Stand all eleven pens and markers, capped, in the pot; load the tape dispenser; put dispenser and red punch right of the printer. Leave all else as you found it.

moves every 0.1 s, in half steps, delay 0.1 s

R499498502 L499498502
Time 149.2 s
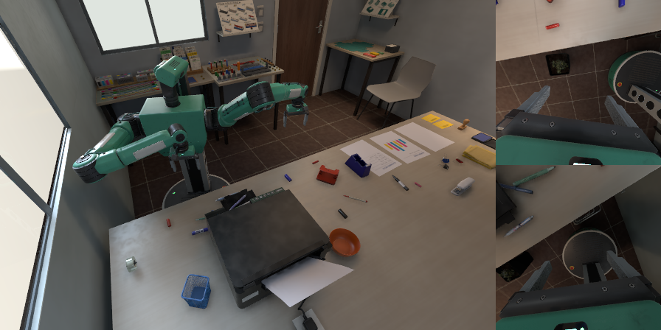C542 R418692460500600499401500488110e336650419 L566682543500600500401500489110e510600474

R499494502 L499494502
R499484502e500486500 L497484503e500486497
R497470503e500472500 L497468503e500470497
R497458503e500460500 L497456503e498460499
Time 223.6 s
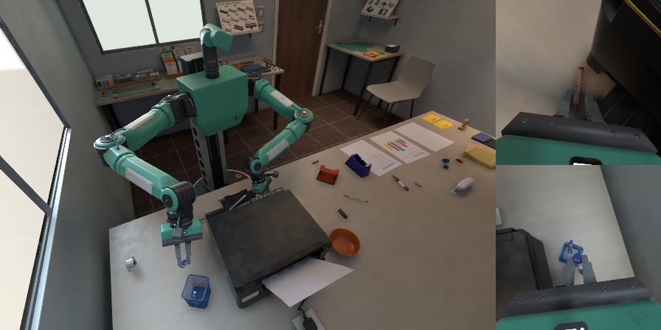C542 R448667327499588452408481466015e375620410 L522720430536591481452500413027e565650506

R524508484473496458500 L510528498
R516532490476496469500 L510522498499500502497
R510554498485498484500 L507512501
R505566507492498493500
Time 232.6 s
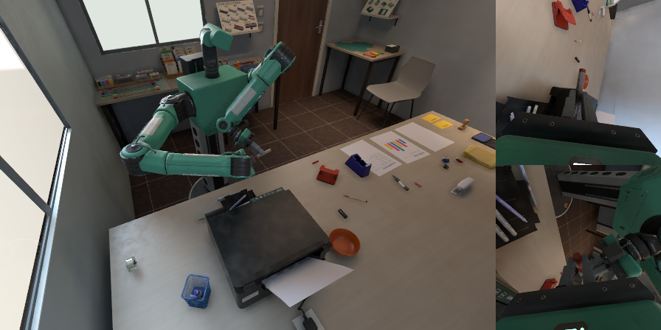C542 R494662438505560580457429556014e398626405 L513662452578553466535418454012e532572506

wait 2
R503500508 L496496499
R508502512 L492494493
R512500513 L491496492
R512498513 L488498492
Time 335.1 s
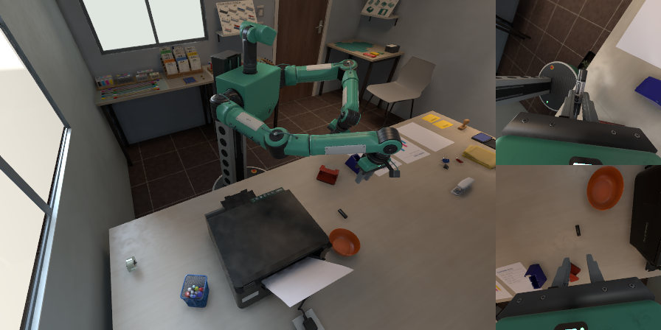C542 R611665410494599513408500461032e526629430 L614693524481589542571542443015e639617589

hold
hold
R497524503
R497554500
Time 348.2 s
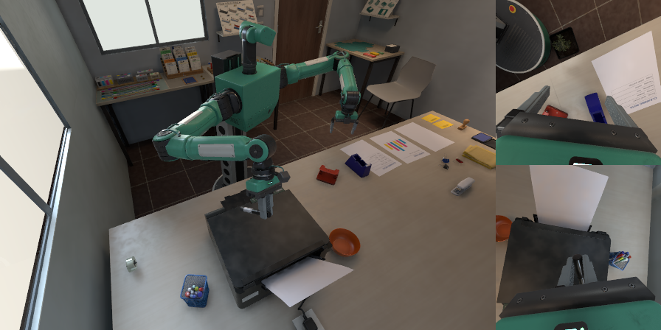C542 R508647355506590457428474435017e423619416 L632688530500600500599500485110e640614621

B499500436
B500500433
B500500433
B499500438
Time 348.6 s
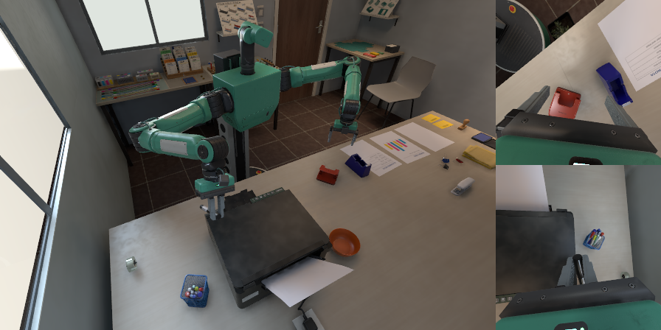C542 R467647355498590457417474450017e395619432 L622688503500600500594500467110e647614591

B499500449
B500500461
B500500476
hold
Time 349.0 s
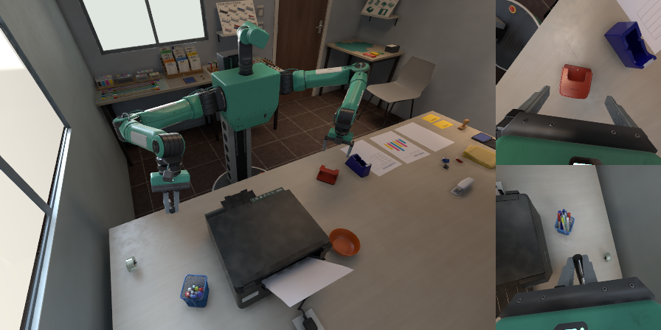C542 R432647361491590458410474464017e374619449 L610688483500600500588500452110e649614565

hold
hold
L500498503
hold
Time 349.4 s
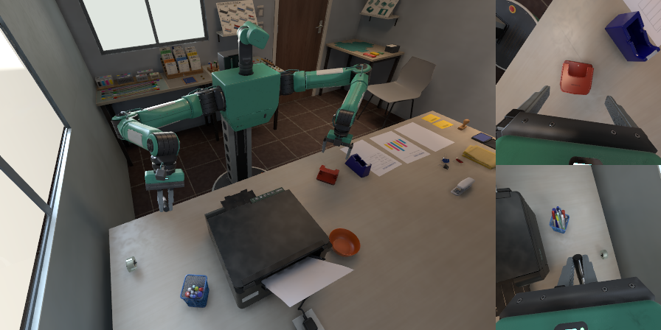C542 R430647362490590458410474465017e372619450 L609688481500600500587500451110e649614563

hold
hold
R503500497498522490500 L502528501
R504504493496544478500 L500558500
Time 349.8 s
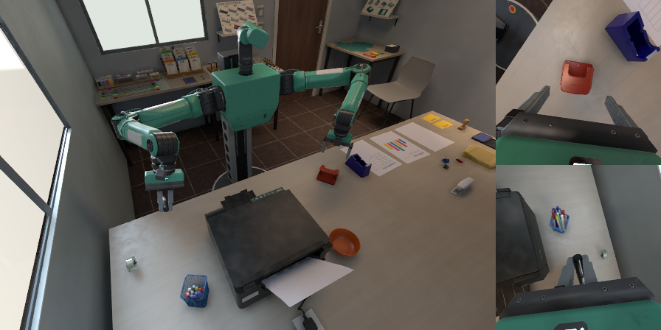C542 R430647362490590458410474465017e372619450 L609688481500600500587500451110e649614563

R509510487495564466500 L500568500
R509512484493580459500 L500560500
R507512482493588457500 L502536501
R509512481492590454500 L500510503
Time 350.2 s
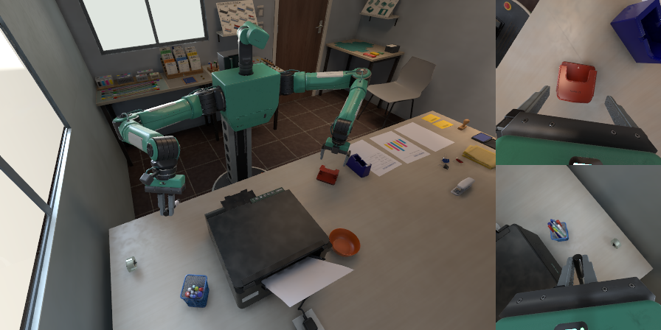C542 R431649358492590458401496512017e374620449 L609701480500600500587500451110e649620560

R510512482492592454500e513502488
R510512482494592455500e516498487
R509512481495592454500 Le498498496
R509512481495590454500 L502500501
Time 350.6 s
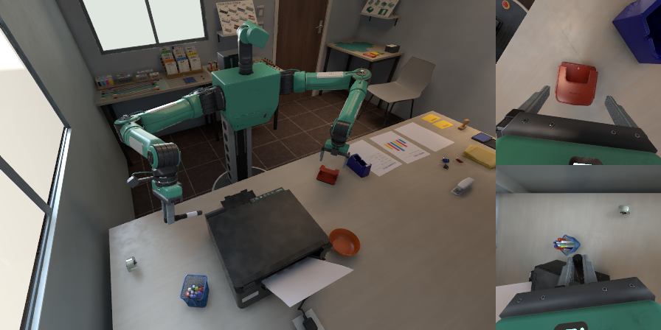C542 R433652354494591458436529571017e377621446 L609703480500600500587500451110e649620560

R510510482495590454500 L500496500500502500500
R509512484498592453500
R509512481498592453500 L500498503
R510514479497592455500
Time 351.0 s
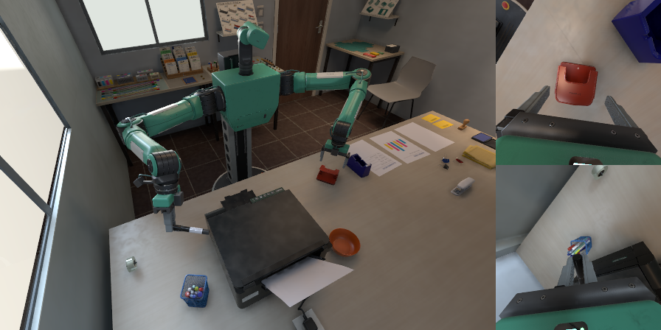C542 R435656349497591458519541589017e381623443 L609703480500600500587500450110e649620560

R509512481497592455500
R509512484498592453500
R510512482501590453500
R509510481501590453500e519502487
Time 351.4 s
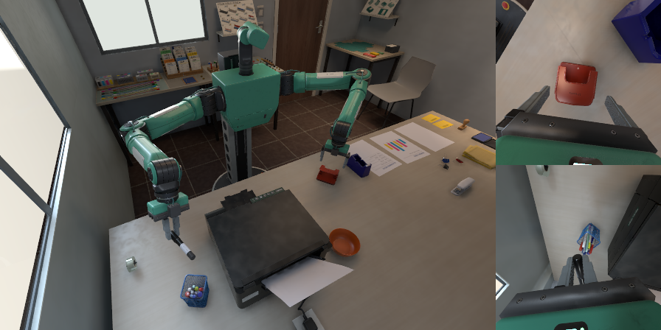C542 R437659344499591458578527557017e383625442 L609703480500600500587500450110e649620560

R509512481501592456500
R510512482502592454500
R510512482502592454500
R509512481502592454500
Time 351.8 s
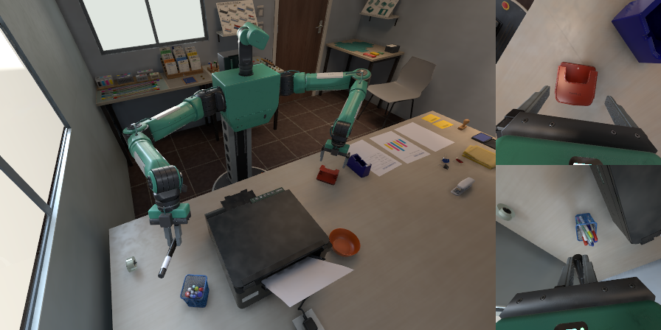C542 R439662339502591458599494492017e386627439 L609703480500600500587500450110e649620560

R509512481502592454500
R510512482504590453500
R510510482505592454500
R507512482506592453500
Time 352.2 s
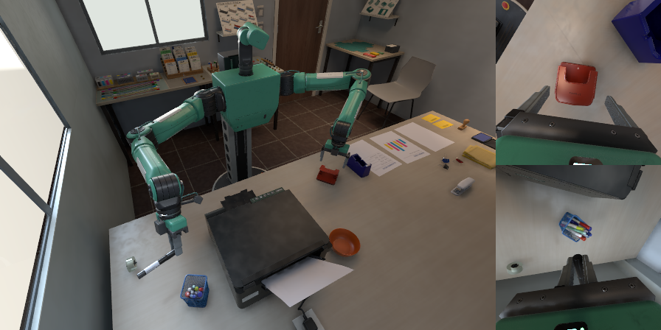C542 R441666335505590458563464431017e390629437 L609703480500600500587500450110e649620560

R510512482505590454500e523506486
R509514481507590456500e526502485
R509510481508590454500e529506485
R509510484508584457500
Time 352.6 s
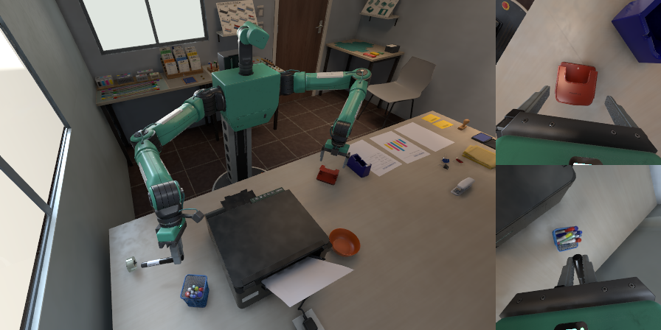C542 R443669330507590458489459410017e394631434 L609703480500600500587500450110e649620560

R508508488506568466500
R504506493504548477500
R501500498502526489500
R502498501500510494500
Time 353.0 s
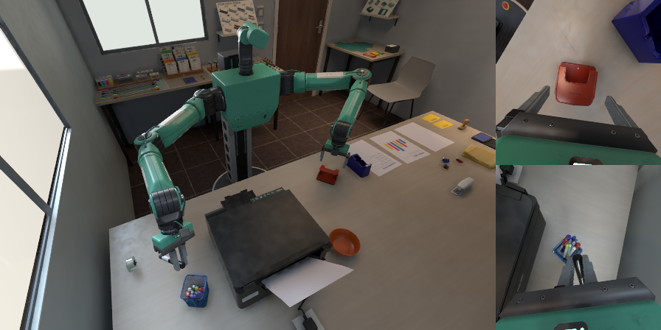C542 R445672326508590458435473429017e398633433 L609703480500600500587500450110e649620560

hold
hold
hold
hold
R499496502
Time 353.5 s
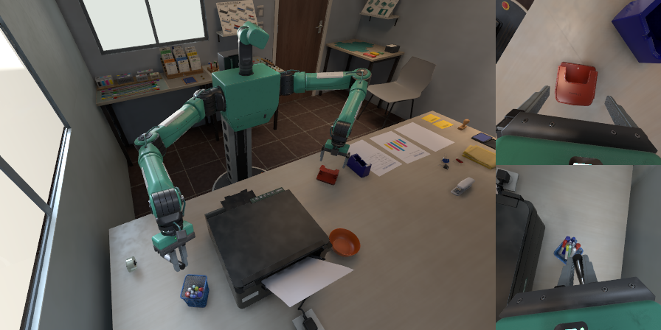C542 R445672326509590457433474431017e398633433 L609703480500600500587500450110e649620560

R497496503
R497496503
hold
hold
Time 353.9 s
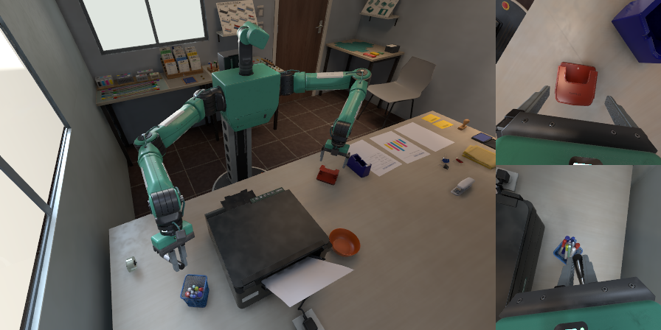C542 R444672326509590457433474431017e398633433 L609703480500600500587500450110e649620560

hold
R506492500495498488508 L496524505499498502500
R510488498487498473500 L492550506499496502500
R513484498480496462500 L493560508
R517478496475496452500 L496558505
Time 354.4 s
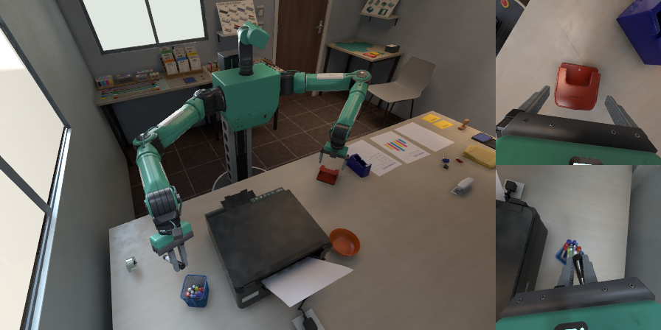C542 R446671326518587454431478431017e394635434 L608708481500600500587500451110e649622559

R518474494473496445500 L497554503
R518472494472494444500 L500546503e497516485
R515472495472494444500 L502526501
R514474496472494444500 L502506501500498500497
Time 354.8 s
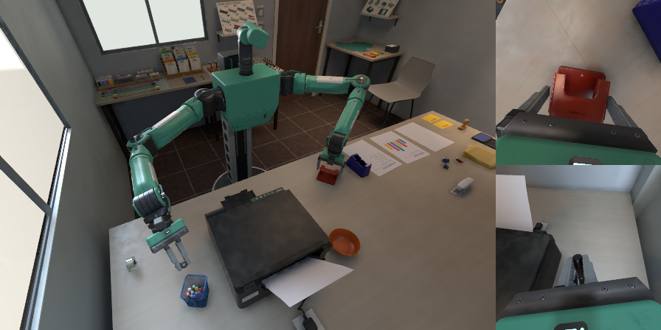C542 R450666324550563440428492431017e384641441 L608721481500600500588500452110e649627556

R511488499472496450500
R507508501476498458500
R503536503484498473500 L499498502500500500497
R500560506491500489500
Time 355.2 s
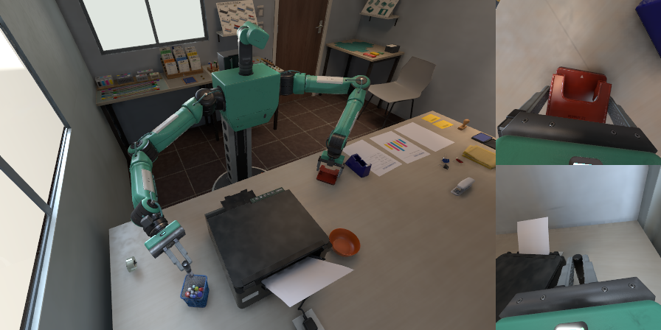C542 R452664324570527434430506429017e380653447 L608722481500600500588500453107e649628556

R501566508494500498500 L502498501499502502497
R502562510
R501560511 L500500503498500499497
R501556511
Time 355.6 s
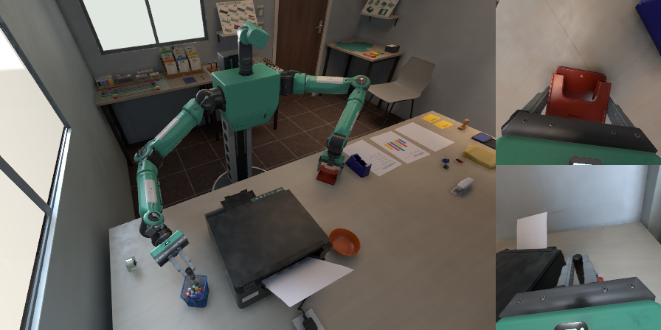C542 R452678325571521433431506428017e381664449 L608721481499600500588501452101e649628556

R501552508
R500548506
R500540503502500501500
R500534500504500501500
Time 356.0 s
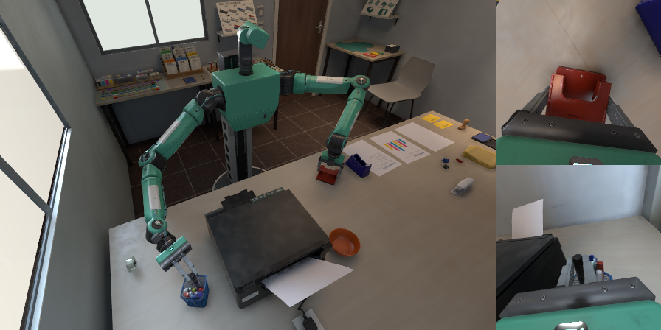C542 R452690326571521433431506428017e384671451 L608721481499600500588500452101e649628556

R503528497507500501500
R502520494509500502500
R501510496
R500500500
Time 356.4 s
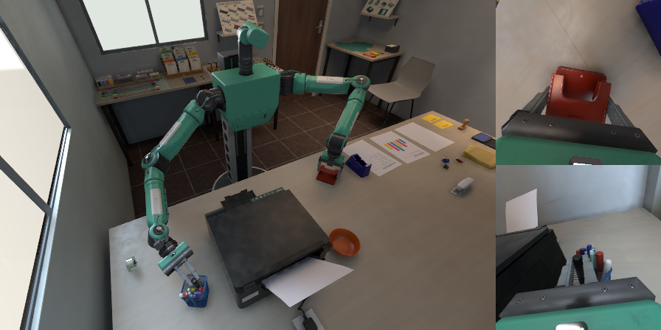C542 R452697325571525434431509429017e386672450 L608721481499600500588501452101e649628556

hold
hold
hold
R500496503501500498511 L500476503500500500490
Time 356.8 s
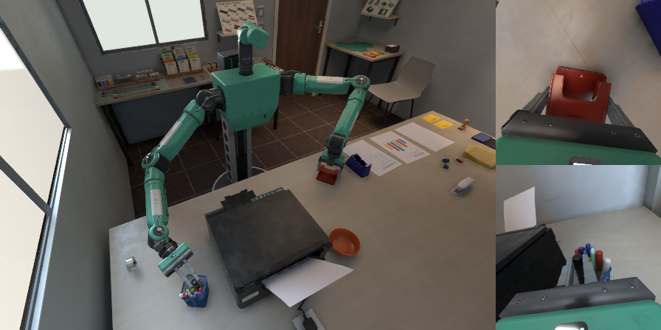C542 R452698324571525434431510429017e387672449 L608721481499600500588501452101e649628556

R498494506 L500452506500500500490
R482482518 L504434517498500499490
R462472535500500503523 L505428531
R437470546506502508500 L506440536
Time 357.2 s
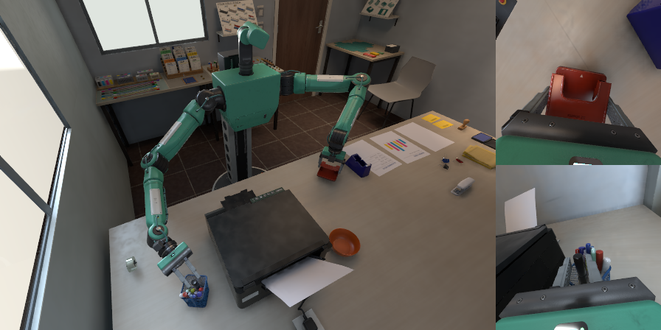C542 R451697326571525435431511429028e384671451 L608713483499600500588500452101e649625560

R419482549517504514500 L505460531
R401504544530504523500 L503480518
R387524540541506532500 Le498492499
R375530538547510538500
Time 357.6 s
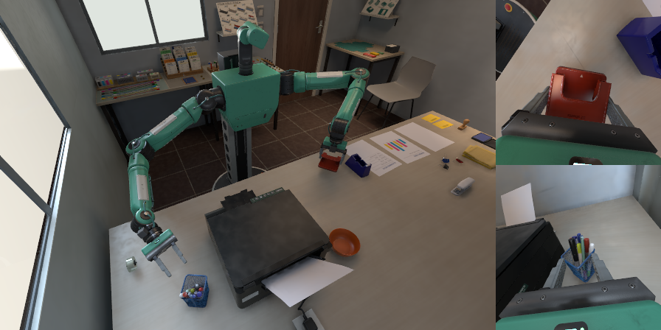C542 R433694336566541437428511432051e369656458 L609704489500600499588500452100e650622568

R373530541548512539500
R371530542545512539500
R374528542545512539500
R377526542544512541500
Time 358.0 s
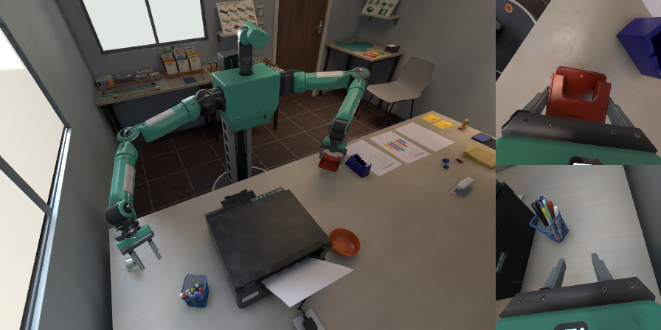C542 R405701344543577453419511443051e364644460 L609704489500600500588500452100e650621568

R387524540541512538500
R409518532532510530500
R437512525523508522500
R469506515514504512500
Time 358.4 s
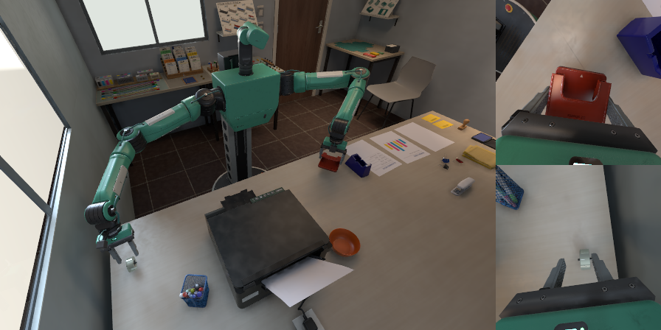C542 R379707352515596476412503453051e366643457 L609704488500600500588500452100e650621568

R492500506505500504500
R500498503
hold
hold
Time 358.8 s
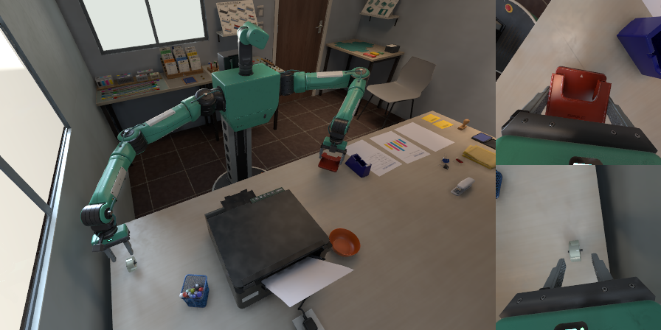C542 R375708353510598482411500455051e367643456 L609704489500600500588500452100e650621568

hold
hold
R504496501
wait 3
R509518505499504502500
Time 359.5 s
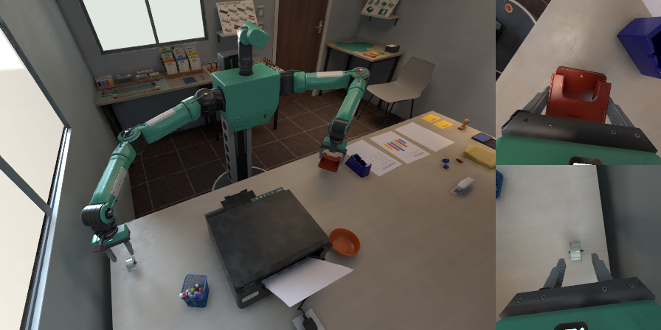C542 R375708353510598482411500455051e367643456 L609704489500600500588500452100e650621568

R515540507499508502500
R512546505500508500500
R507538498
R504520498
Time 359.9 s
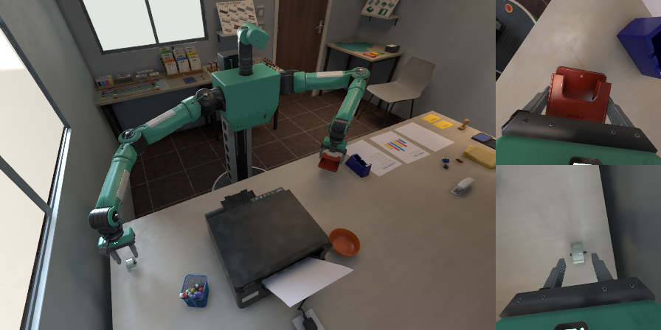C542 R377715354508598481409500459051e367645456 L609704489500600500588500452100e650621568

R500504503
hold
R500496503500500500460
R502496501500500500460
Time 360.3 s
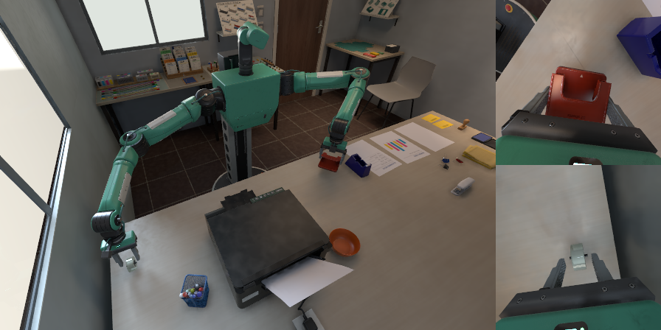C542 R377718353508598481409500459051e368646455 L609704489500600500588500452100e650621568

R502496501500500500460
R500496503500500500477
hold
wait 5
R502472504499498502500 L500470503
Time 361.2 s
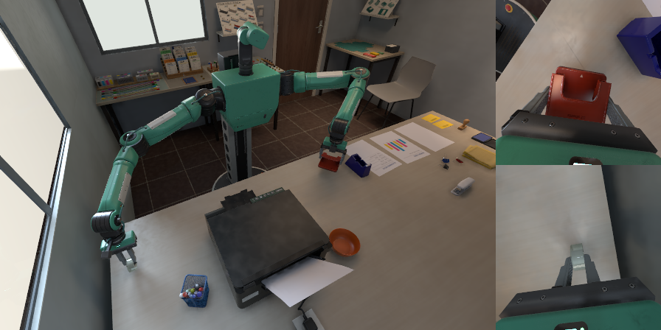C542 R377718353509598481409500459023e369646455 L609704489500600500588500452100e650621568

R506444505499494502500 L503444503
R528424511498472506500 L502438504
R557422517498444511500 L500450503500498500500
R581422522497422516500 L502470501
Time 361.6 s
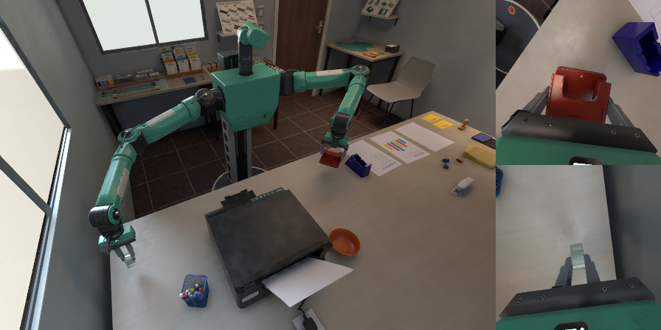C542 R380708354508598481413498450023e366643457 L609695489499600500588500452100e650618570

R594424526496408517500
R600426528496404517500
R603426528496402517500
R600428528496402517500
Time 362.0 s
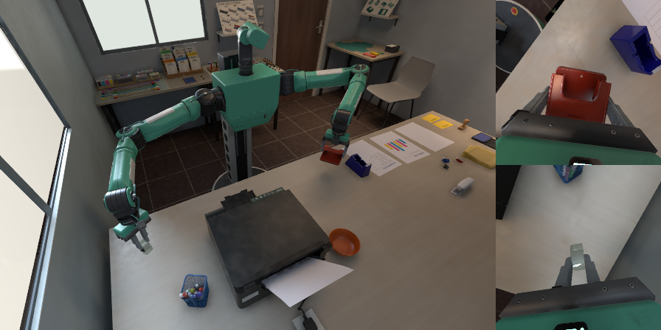C542 R400692359507598484464487408023e366640456 L609692489500600500588500452100e650617570

R598428527497402516500
R601426527498400514500
R600426528497402513500
R600428528497402513500e545486460
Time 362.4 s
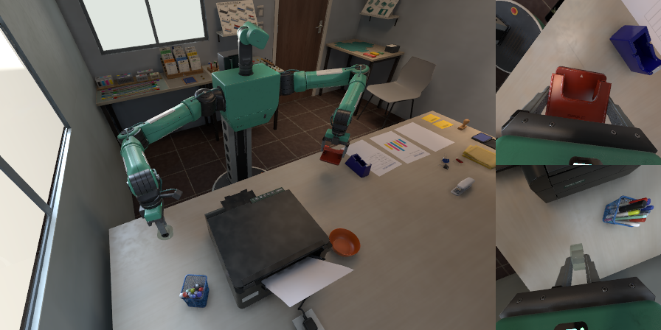C542 R422676365506599487539486409023e372639451 L609692489500600500588500452100e650617570

R597428528497400513500e551480457 L500496503
R598428527497400513500
R598430527498402511500
R603434528498400511500
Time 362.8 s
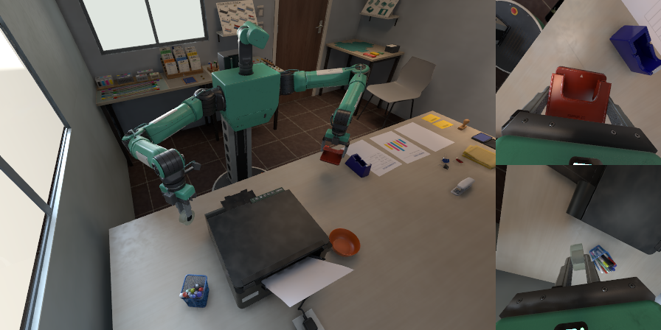C542 R444660370505599489592492462023e382635442 L609692489500600500588500452100e650617570

R606446530498398511500e568462461 Le500498497
R612464533498398509500e564448465 Le500500497
R614480533499398507500e570460468
R619498531499398507500e577466469
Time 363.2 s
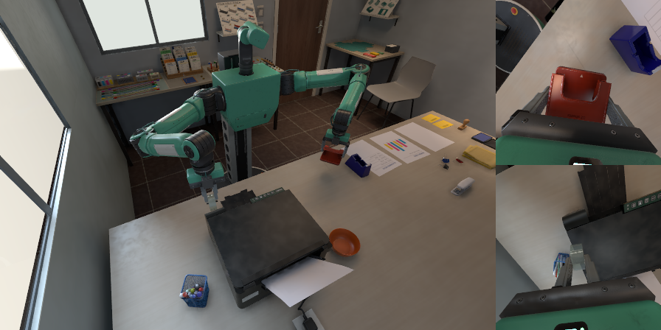C542 R468649376503600492593500538023e396627433 L609692489500600500588500452100e650617570

R619508531499400507500e579474473
R617508532500400506500
R620508532500400506500
R620508532500400506500
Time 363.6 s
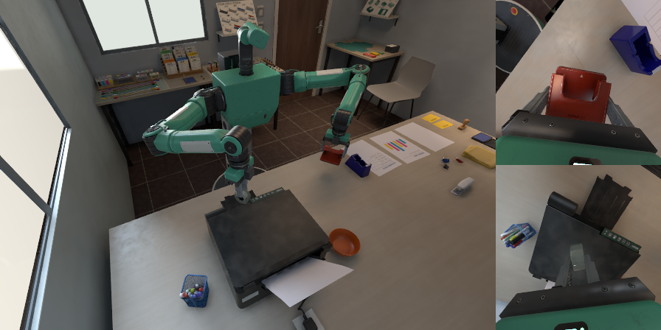C542 R494650383502600495539504592023e414622427 L609692489500600500588500452100e650617571

R617510532500400503500
R617510532502400501500
R617510532500400503500
R611508530500404503500
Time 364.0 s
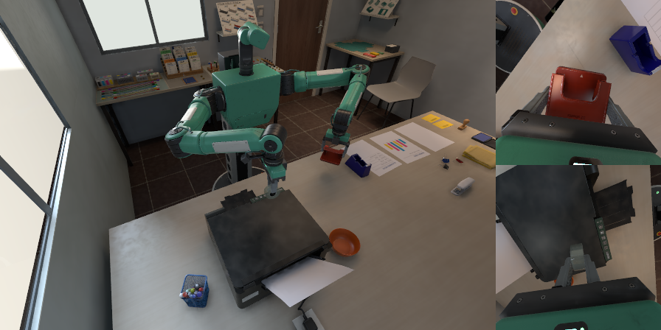C542 R521653390501600498463502593023e437621424 L609692489500600500588500452100e650617571

R603508528502412501500
R578504523503432500500
R552502516500452500500
R523500510498476499500
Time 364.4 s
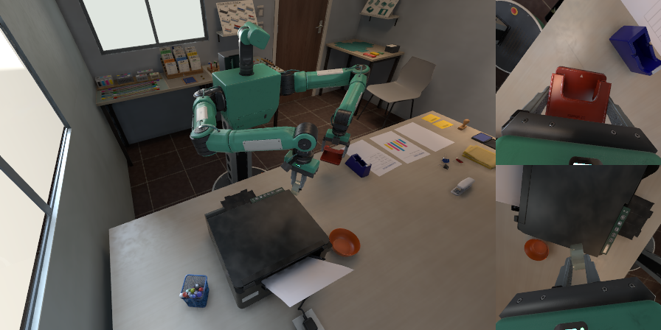C542 R544655396499600500415499552023e458621425 L610692489499600500588500452100e650617571

hold
R494498500501500498500
hold
R499498502500500500500
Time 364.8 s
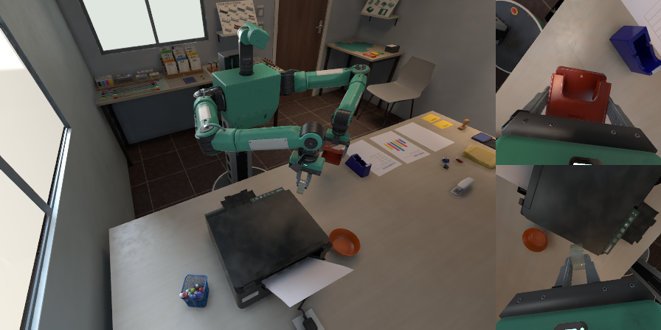C542 R547655397500600500409500542023e461620426 L609692489499600500588500452100e650617571

hold
R496498502
L496496499
L494496498
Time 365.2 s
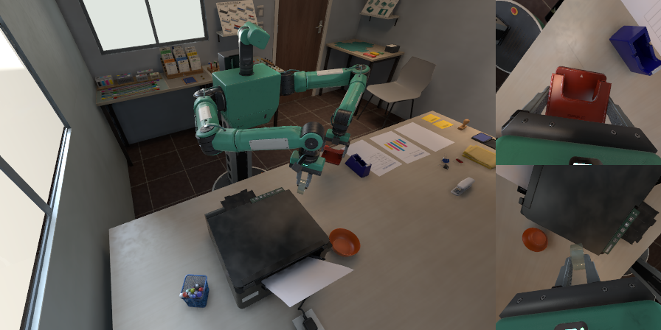C542 R548655397500600500409500542023e462620426 L610692489499600500588500452100e650617571

hold
hold
hold
B500500502
B500500510
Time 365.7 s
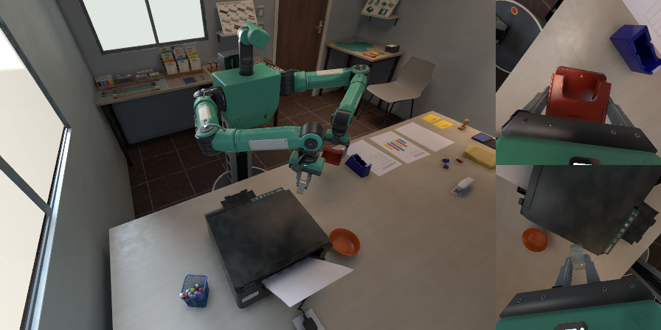C542 R548655397500600500409500542023e461620426 L609692488499600500588500452100e650617570

B500500521
B500500531
B500500541
B500501551
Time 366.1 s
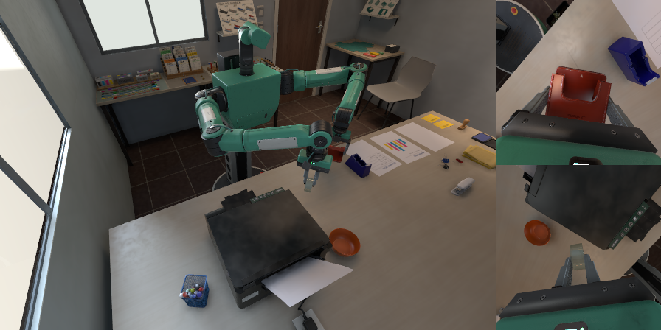C542 R557655400500600500407500537023e470620425 L613692495500600500591500458100e650617580

B500501559
B500500565
B500500570
B500500574
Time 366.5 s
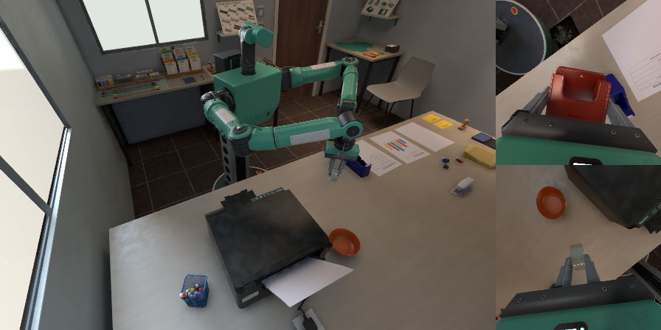C542 R590655418500600500401500517023e504620425 L626692523499600500597500477100e643617617

B500501577
B501501578
B501500576
B500500573
